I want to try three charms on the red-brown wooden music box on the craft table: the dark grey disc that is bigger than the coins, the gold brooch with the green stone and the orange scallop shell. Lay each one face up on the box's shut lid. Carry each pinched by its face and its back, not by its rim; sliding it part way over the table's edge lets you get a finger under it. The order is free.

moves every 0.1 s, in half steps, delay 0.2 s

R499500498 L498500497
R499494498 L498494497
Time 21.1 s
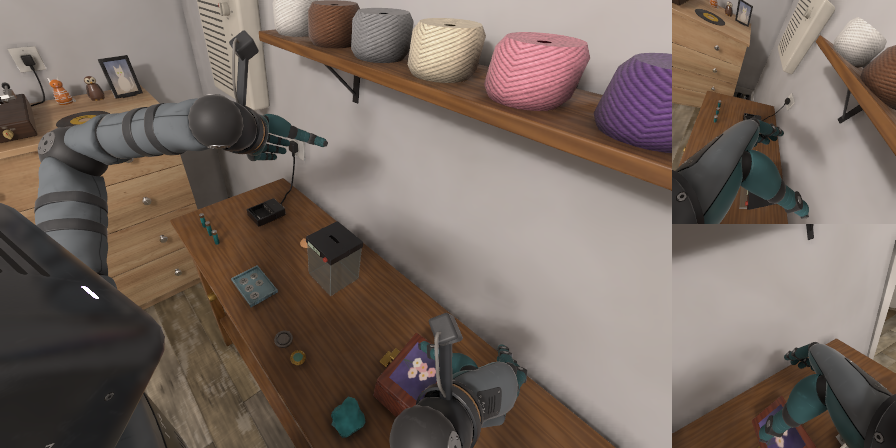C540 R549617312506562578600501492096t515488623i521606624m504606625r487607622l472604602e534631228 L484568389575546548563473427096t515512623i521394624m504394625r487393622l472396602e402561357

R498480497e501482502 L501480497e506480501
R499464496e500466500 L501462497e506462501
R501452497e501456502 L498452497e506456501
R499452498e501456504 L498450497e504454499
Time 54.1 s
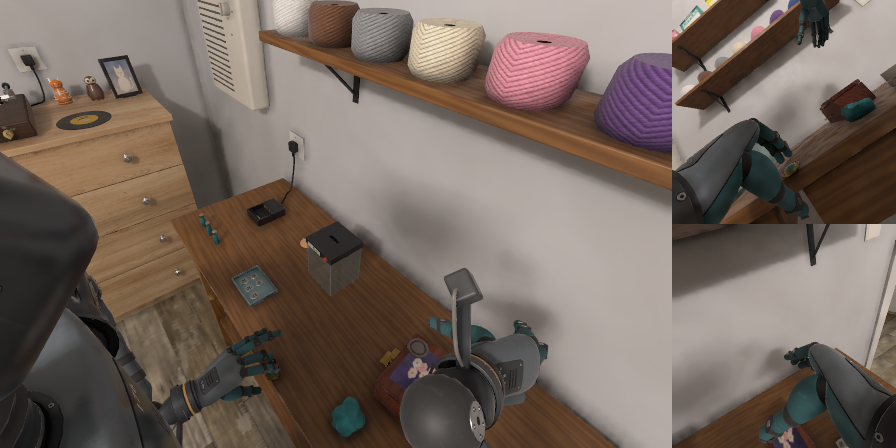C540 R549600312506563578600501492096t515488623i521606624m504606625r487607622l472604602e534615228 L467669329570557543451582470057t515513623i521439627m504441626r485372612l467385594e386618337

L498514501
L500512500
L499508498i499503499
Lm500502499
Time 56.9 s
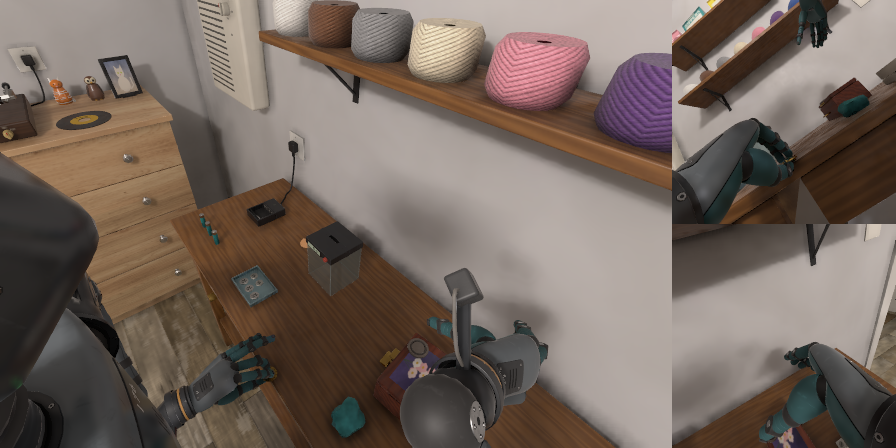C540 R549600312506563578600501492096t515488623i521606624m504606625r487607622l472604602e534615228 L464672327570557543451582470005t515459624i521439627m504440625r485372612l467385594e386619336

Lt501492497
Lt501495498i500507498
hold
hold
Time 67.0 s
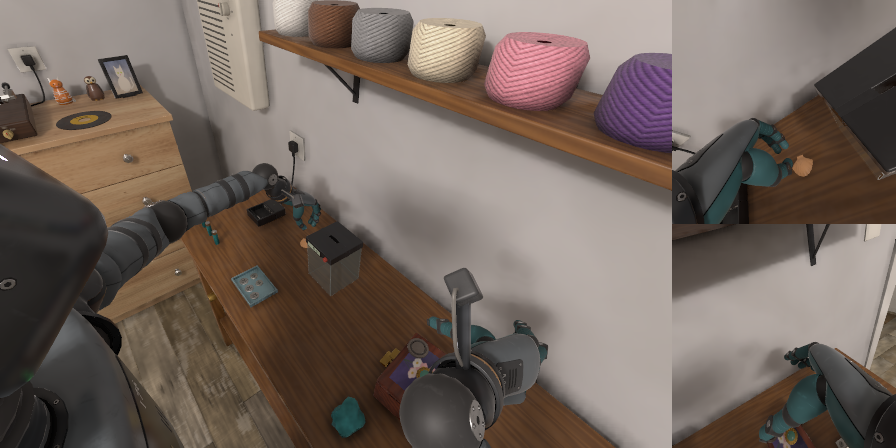C540 R549600313506563578600501492096t515488623i521606624m504606625r487607622l472604602e534615228 L479655429497600497426496432018t516455622i521423625m504422625r485372612l467385594e420598363

hold
L501496494
L502496492
hold
hold
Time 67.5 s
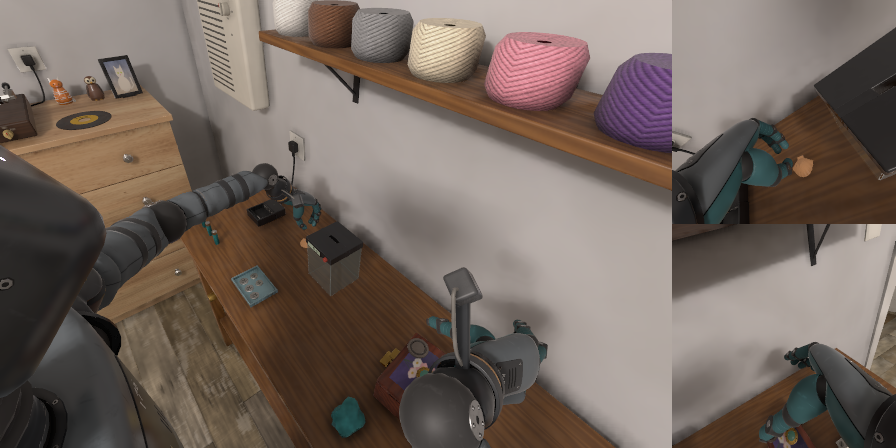C540 R549600313506563578600501492096t515488623i521606624m504606625r487607622l472604602e534615228 L479654429497600497426496433018t516455622i521423625m504422625r485372612l467385594e420598363

hold
Lt500509502r499494496l499498498
Lt502510502
Lt502519504
Lt502521504l499498498
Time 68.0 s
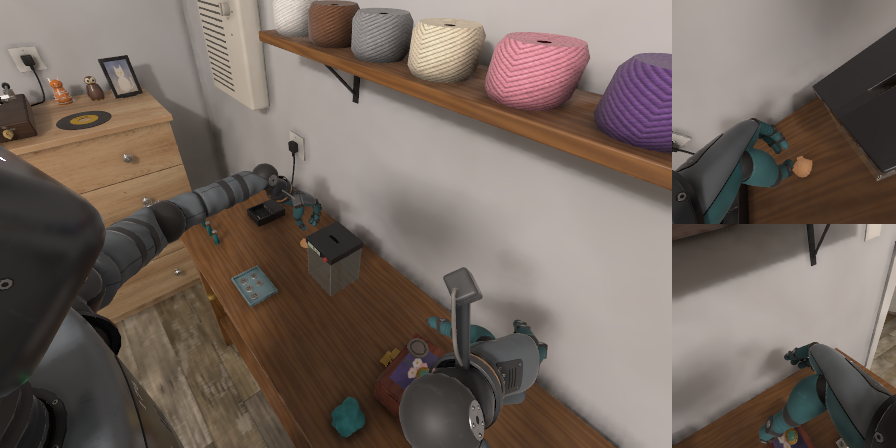C540 R549600313506563578600501492096t515488623i521606624m504606625r487607622l472604602e534615228 L479654428497600497426496433022t517459623i521423625m504422625r485369610l466385594e419598363

Lt502521502
Lt503521500
Lt501521499l499498498
Lt500521497
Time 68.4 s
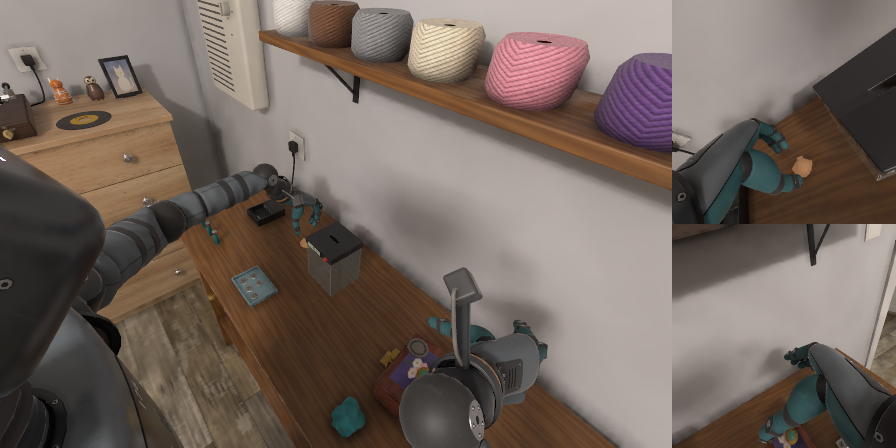C540 R549600313506563578600501492096t515488623i521606624m504606625r487607622l472604602e534615228 L479654428497600497426496433046t519484627i521423625m504422625r484366608l466384594e419598363

Lt498520496
Lt498520494l499498498
Lt498516494
Lt499513494
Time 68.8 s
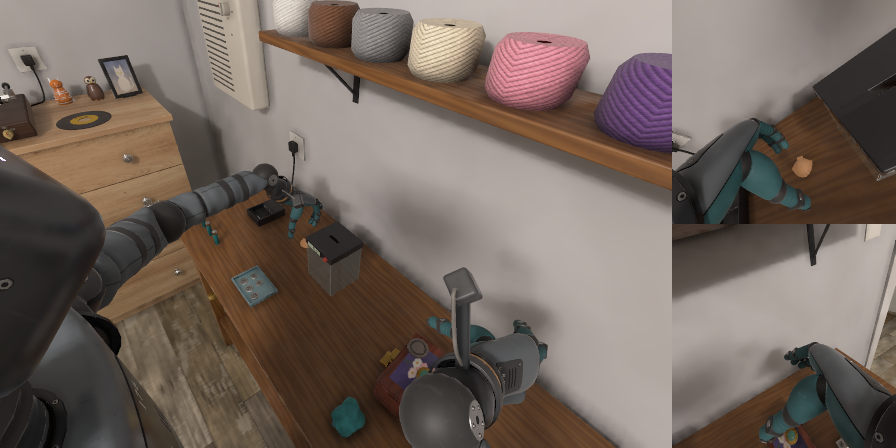C540 R549600313506563578600501492096t515488623i521606624m504606625r487607622l472604602e534615228 L479654428497600497426496433073t519510624i521423625m504422625r484366608l465383593e419598363

L499500496t499510495l500498498
L499516496t499509495
L498536494l500498498
L498544494
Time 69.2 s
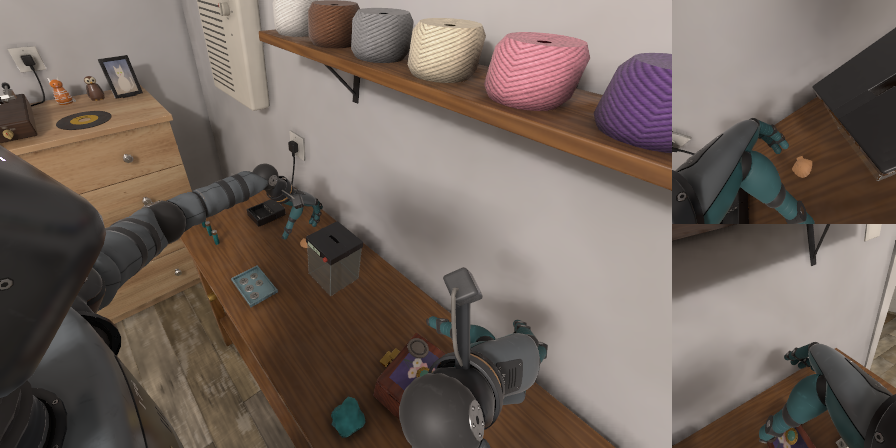C540 R549600313506563578600501492096t515488623i521606624m504606625r487607622l472604602e534615228 L479655428497600498426496433090t518527617i521423625m504422625r484366608l465382591e419598363

L498540497
L498534497
L498528494
L498520494
